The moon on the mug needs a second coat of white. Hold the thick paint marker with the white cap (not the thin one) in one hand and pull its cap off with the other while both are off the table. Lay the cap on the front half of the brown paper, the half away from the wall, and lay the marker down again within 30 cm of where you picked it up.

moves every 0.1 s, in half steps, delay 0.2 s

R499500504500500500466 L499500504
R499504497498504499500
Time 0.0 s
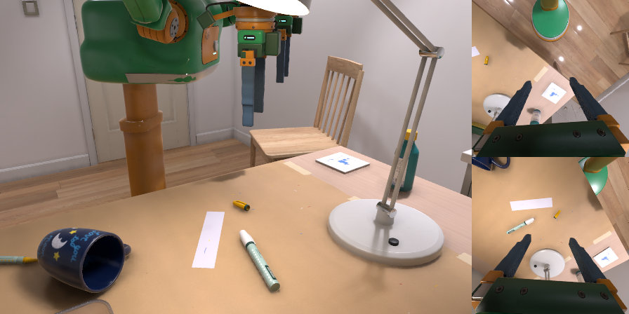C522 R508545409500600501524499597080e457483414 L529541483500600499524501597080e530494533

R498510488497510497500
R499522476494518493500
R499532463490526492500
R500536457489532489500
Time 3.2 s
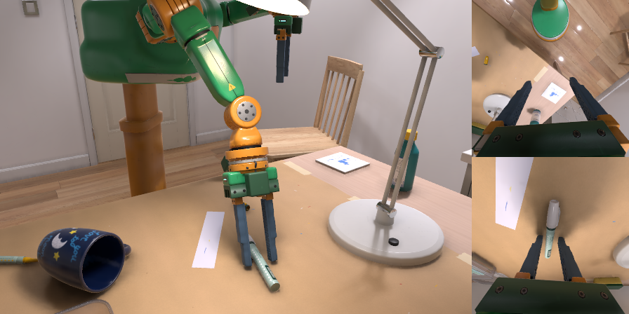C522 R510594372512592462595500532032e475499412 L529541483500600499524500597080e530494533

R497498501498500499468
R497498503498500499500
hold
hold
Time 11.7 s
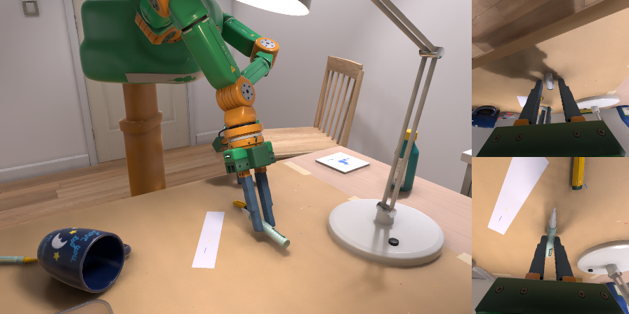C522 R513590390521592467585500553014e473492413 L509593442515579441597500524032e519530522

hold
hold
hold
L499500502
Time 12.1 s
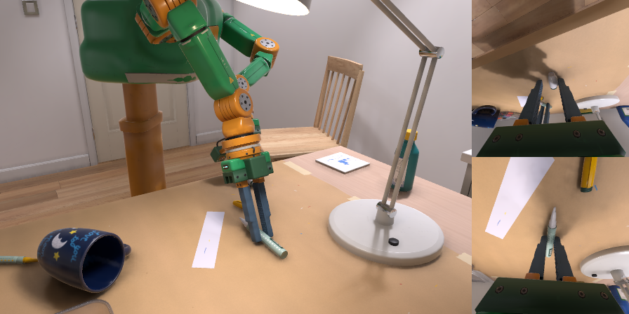C522 R512594388522592466585500553014e473495412 L508593442515579441597500524032e519530522

hold
R497500503500498500518
hold
R499500502
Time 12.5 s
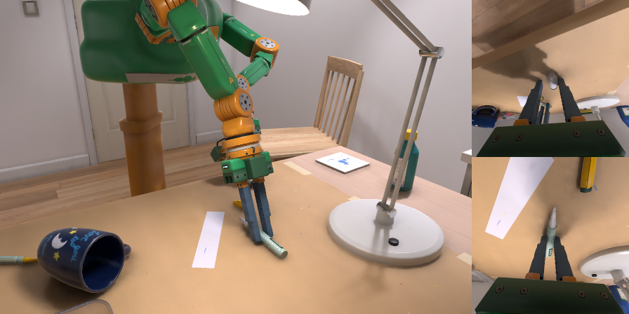C522 R512594388522592466585500553014e473495412 L509593442515579441597500524032e519530522

hold
R499492502 L499492502
R499480502 L499480502
R499462504500500500540e504462512 L499462502500500500540
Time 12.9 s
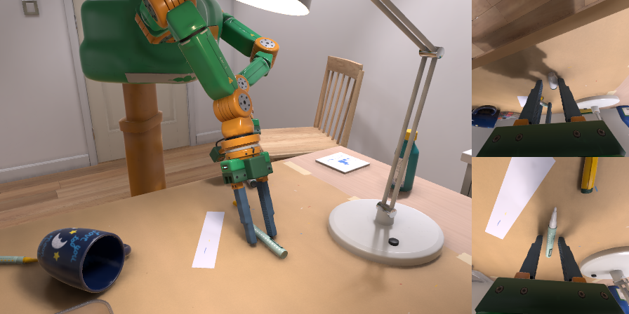C522 R512594388522592467584500554032e473495412 L508593442515579441597500524032e519530522

R499444504500500500540e505448519 L500444504500500500540
R497434501497502501540 L500436504500500500539
R497434501497502501524e494448521 L499436502
R497444501e486462514 L499446502
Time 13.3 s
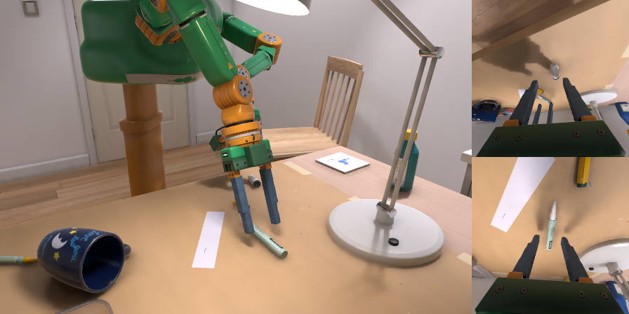C522 R512587389522592467584499554056e472488414 L509585442514579441597500524062e522526522

R497462501e484478507 L497464501
R497480501e492490503 L498480499
Re497498501 L500492500
R499498502 L501498503
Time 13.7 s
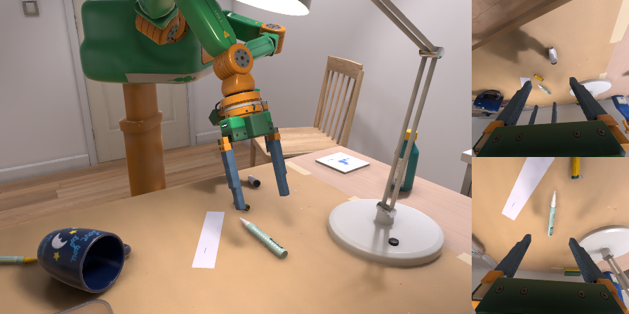C522 R512575388522592466584500554080e469479417 L508574442514580441597500524080e524519522

R499498504500500500500
hold
hold
hold
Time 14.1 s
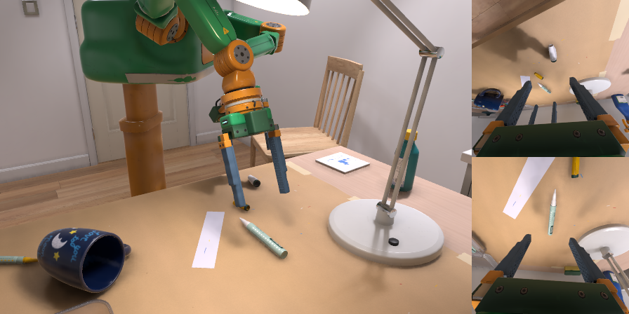C522 R512575388521592466584500554080e469479417 L509573442514580441597500524080e524519522

hold
hold
hold
hold
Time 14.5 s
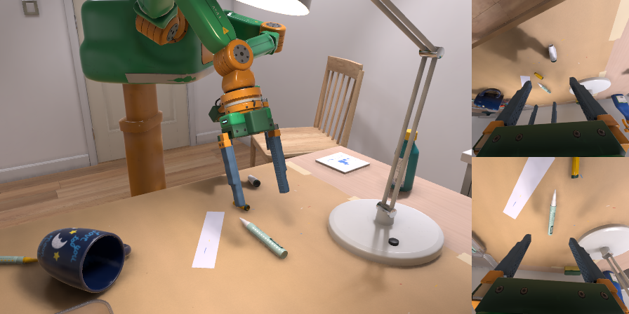C522 R512574388521592466584500554080e469479417 L509573442514580441597500524080e524519522

hold
hold
hold
hold
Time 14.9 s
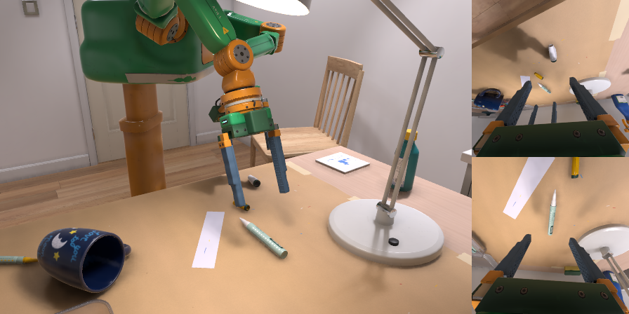C522 R512574388521592466584500554080e469479417 L509573442514580441597500524080e524519522

done
